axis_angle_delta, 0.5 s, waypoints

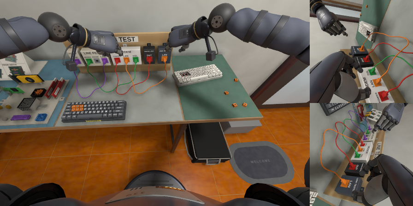R 648 -89 225, 62 2 -79, -3 100 0, 25, tips 15 20 124, 16 74 125, 6 44 74, -10 40 66, -22 39 59. L 619 183 221, 64 3 -76, -5 100 0, 25, tips 15 -19 124, 15 -74 125, 6 -44 74, -10 -40 66, -21 -39 60. Base. Head 0 54. Camera 124 0 534, 59 0 -81, 0 -100 0

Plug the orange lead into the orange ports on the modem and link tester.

right position: -4.7 -2.3 2.7; rotation: -0.12 0.98 0.18 0.3; gripper: 2.4; thumb: 0.0 0.0 0.0; index: 0.0 0.0 0.0; middle: 0.0 0.0 0.0; ring: 0.0 0.0 0.0; little: 0.0 0.0 0.0
left position: -4.9 1.9 2.7; rotation: 0.02 0.97 -0.23 0.3; gripper: 2.5; thumb: 0.0 0.0 0.0; index: 0.0 0.0 0.0; middle: 0.0 0.0 0.0; ring: 0.0 0.0 -0.1; little: 0.0 0.0 0.0
base: 0.0 0.0 0.0
